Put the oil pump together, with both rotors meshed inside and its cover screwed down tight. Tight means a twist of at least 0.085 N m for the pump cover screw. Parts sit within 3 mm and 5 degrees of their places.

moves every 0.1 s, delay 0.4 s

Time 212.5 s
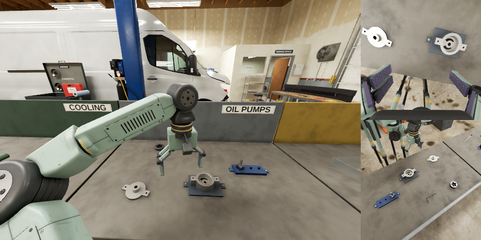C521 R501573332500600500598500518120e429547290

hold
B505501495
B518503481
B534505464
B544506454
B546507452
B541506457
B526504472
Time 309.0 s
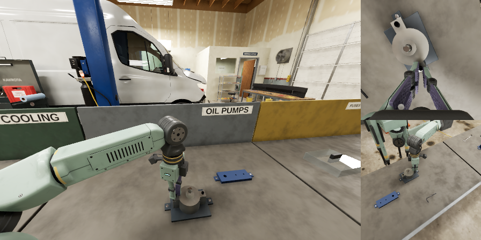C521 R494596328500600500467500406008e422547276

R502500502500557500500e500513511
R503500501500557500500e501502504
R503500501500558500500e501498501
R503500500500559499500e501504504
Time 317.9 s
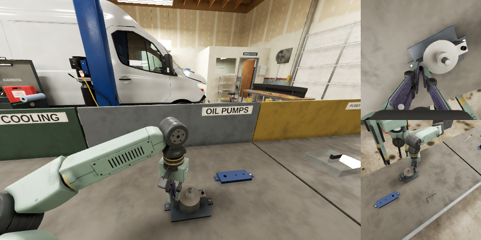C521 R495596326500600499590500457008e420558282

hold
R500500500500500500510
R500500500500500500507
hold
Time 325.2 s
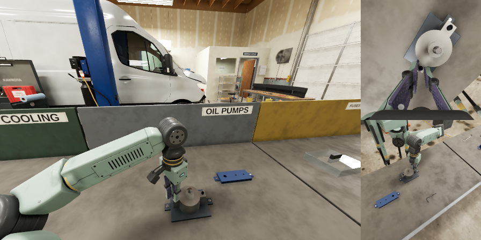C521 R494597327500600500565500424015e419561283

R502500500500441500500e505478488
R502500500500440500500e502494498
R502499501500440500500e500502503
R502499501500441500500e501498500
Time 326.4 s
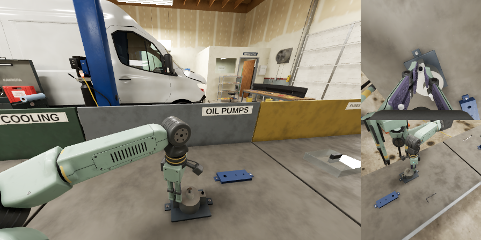C521 R496596327500600500517500598015e422549278

R499500501500441500500e500500499
R498500501500440501500e500499499
R498500500500441501500e499502500
R498500500500440500500e498503500
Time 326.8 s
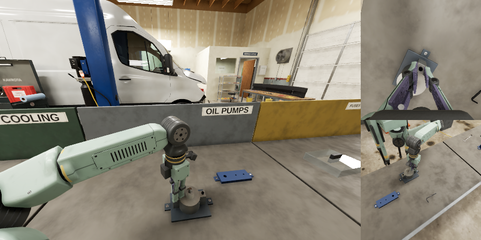C521 R496596328500600499434501575015e422548278

R498500500500441500500e499498496
R498500499500441500500e500497496
R498500499500445500500e498504500
R498500499500451500500e499500498
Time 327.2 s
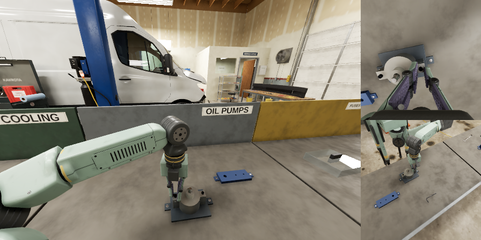C521 R495596328500600500400500496015e422549278

R499501500500466500485e500498498
R499500500500483500500
hold
R500500500
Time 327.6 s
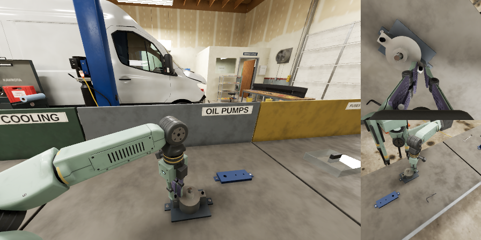C521 R494596328500600500439500421015e421549277

hold
hold
hold
hold
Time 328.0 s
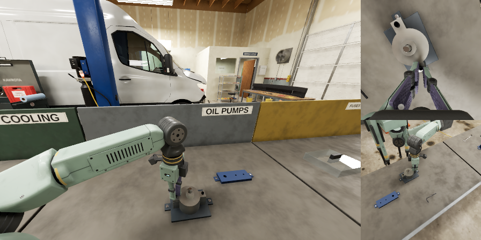C521 R494597328501600500467500406008e421549276

R501500501500525500500
R501500502500549500500e497528520
R502500502500558500500e498525518
R502500502500558500500e500514511
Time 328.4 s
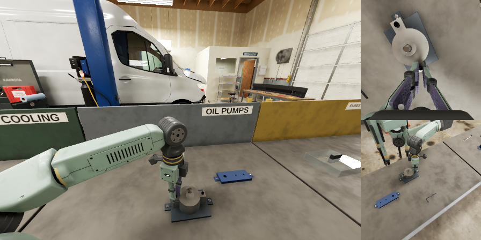C521 R494597328500600500467500406008e421548276

R503500501500559500500e501503504
R503500501500559500500e501498501
R503500500500558499500e501501502
R503500499500558499500e500502502
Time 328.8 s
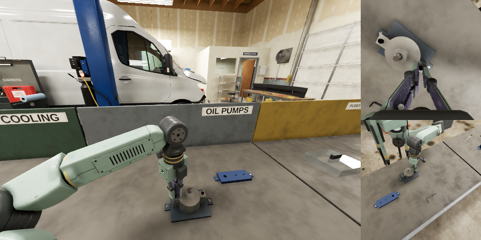C521 R495597329500600500421500439008e420556282

R503500499500559500500e501498501
R502500498500558500500e500499500
R502500498500559500500e500502501
R501500498500558500500e500499499
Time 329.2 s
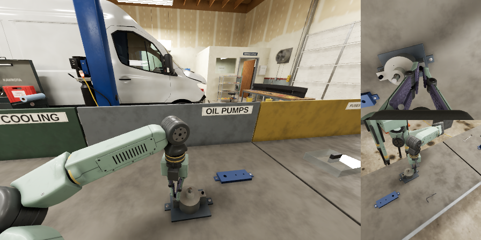C521 R496596329500600500402500522008e421557284

R501500497500558499500e499500498
R500500497500559500500e498504500
R499500497499560500500e499501499
R499500498499558500500e499496496
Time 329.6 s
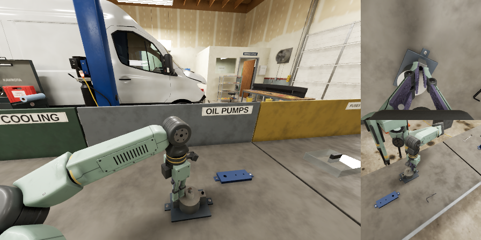C521 R497596328500600500455500590008e421557284

R498500498500558500500e499498496
R498500498500558500500e499502499
R498500499500558500500e499502499
R497500499500560500500e499498496
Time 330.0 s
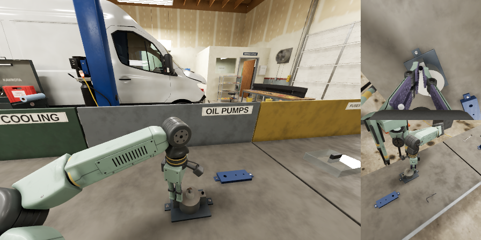C521 R497596327500600500541500591008e421557283

R497500500500558500500e499499497
R497500501500558500500e499504501
R498500501500558500500
R498500502500556500500e500525515
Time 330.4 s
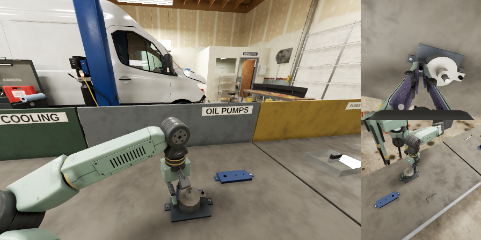C521 R496597326500600500596500527008e420558282

R499500501500535500500
R499500500500513500500
hold
R500500500
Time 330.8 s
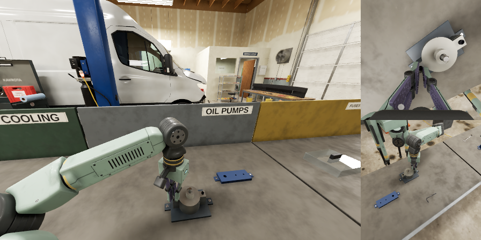C521 R495597326500600500583500444008e419561283

R500500500500500500510
R500500500500500500507
hold
hold
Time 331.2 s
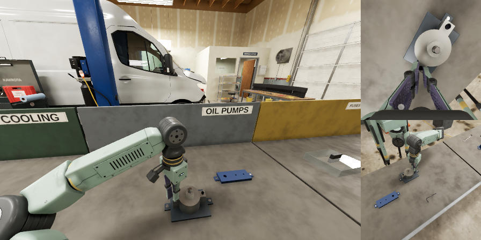C521 R494596327500600500562499421008e419565286

hold
hold
R500491500500495500500
R500482500500488500500
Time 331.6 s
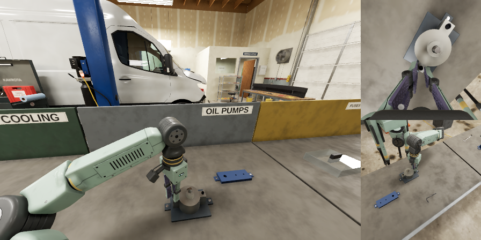C521 R494596327500600500562499421015e419565286

R503477500500479500500
R507477501500472500500
R515484502500466500500e512465495
R521492503500463500500e515464497
R525496503500460500500e517470503
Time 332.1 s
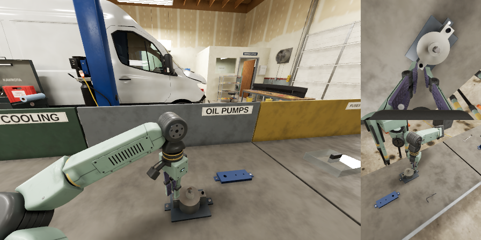C521 R495591327500600500571500430015e420562285

R527498503500456500500e518483513
R527500504500455500500e516499523
R527500504500455500500e516504527
R528500504500456500500e517502525
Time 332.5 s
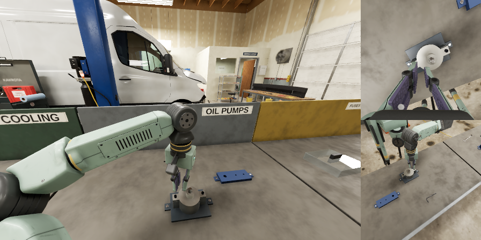C521 R502586328500600500597500475015e425548284

R527502503501459500500e517504524
R521508502501465500500e512501515
R514515502500471499500e506504510
R506519501500479499500e500512509
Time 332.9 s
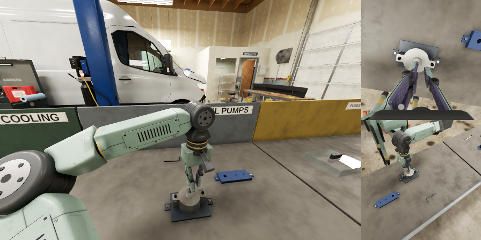C521 R514585329500600499592501540015e433544292

R502519500500485499500e497513506
R500512500500492500500
hold
hold
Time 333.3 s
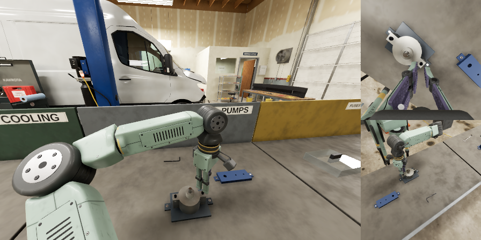C521 R522590330500600500562500579015e438545300

R500503499
R500506499
R500506500
R500505500
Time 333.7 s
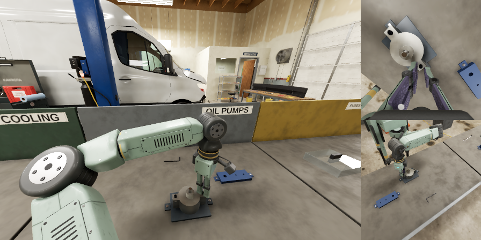C521 R522594330500600500553500584015e438548301

R500503500
hold
R500500500500500500485
hold
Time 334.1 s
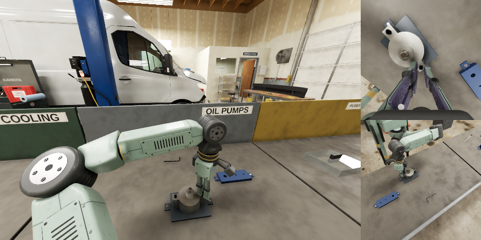C521 R522596330500600500554500584015e438548301

hold
hold
R500500500
hold
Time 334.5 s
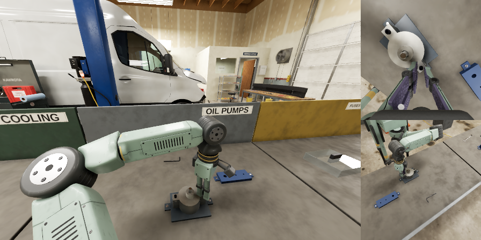C521 R522597330500600500554501584014e437549301

hold
hold
R499500499500516500500
R499500499500531500500
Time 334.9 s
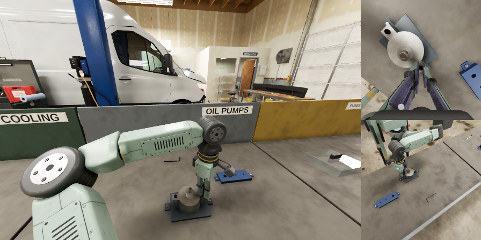C521 R522597330500600500554500584008e438549301

R499500499500537500500
R499500499500537500500
R498500499500537500500e498509503
R498500499500537500500e497501498
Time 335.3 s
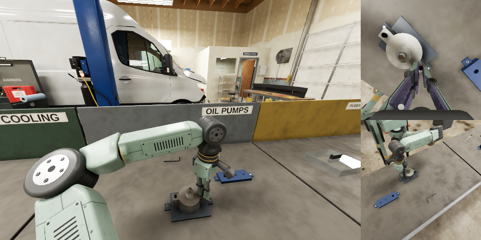C521 R522597330500600500567500574008e437550302

R498500500500537500500e498504500
R498500500500535500500e499499498
R499500500500522500500e499494496
hold
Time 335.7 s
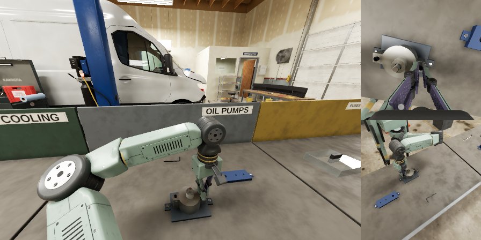C521 R521597330500600500596500529008e437557305

hold
hold
R500500499500500500510
R500500499500500500507
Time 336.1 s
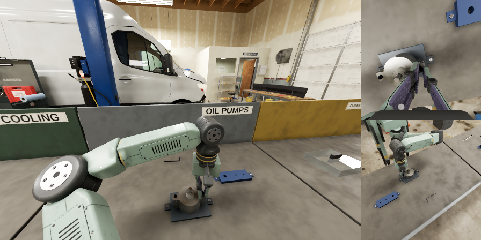C521 R521596330500600500599500489009e436556304

hold
hold
hold
hold
R500492501
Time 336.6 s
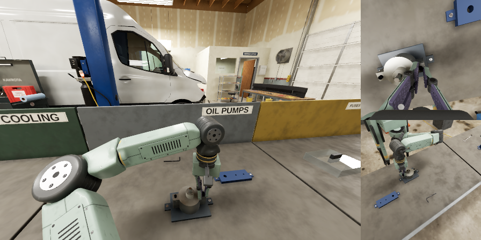C521 R521596329500600500599500488013e436556304

R500484500
R500477499
R500475498499500500540
R500475495499500500540
R500476493500500500540
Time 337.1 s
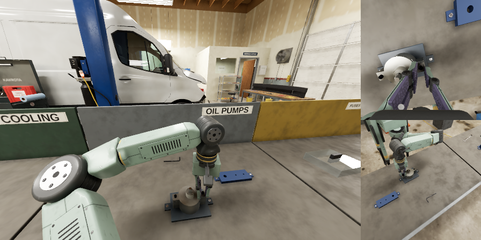C521 R521595330500600500599500489016e436556304

R499476491500500500540
R498478489500500500538
R498481488
R499485489
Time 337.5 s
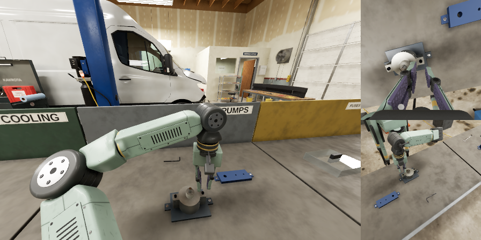C521 R521585328500600500599500488024e438551303

R500491493
R500497498
hold
hold
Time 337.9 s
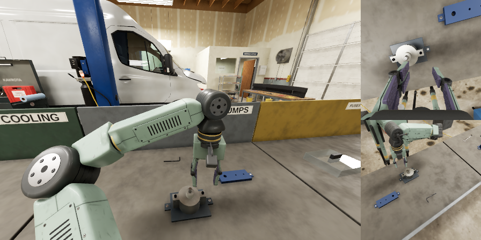C521 R520575324501600500599499488058e439547301

hold
hold
hold
hold
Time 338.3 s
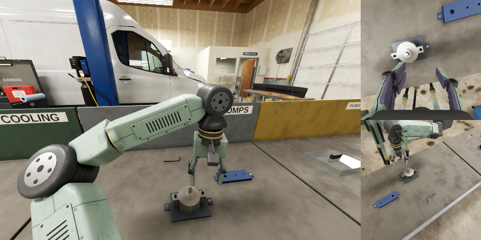C521 R520573322500600500599500488070e439545300

hold
hold
hold
hold
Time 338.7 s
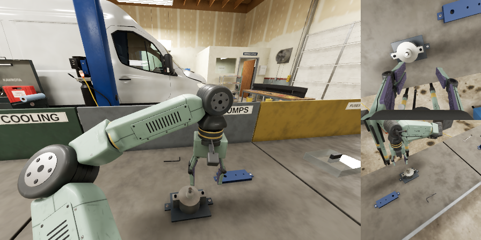C521 R520573322500600500599500488070e439546301

hold
hold
hold
hold
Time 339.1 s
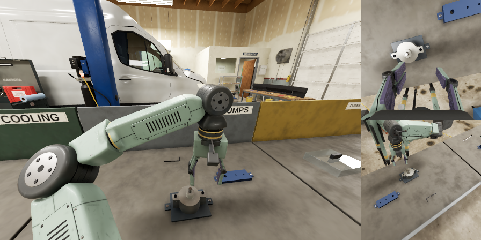C521 R520573322500600500599500488070e439546301

done
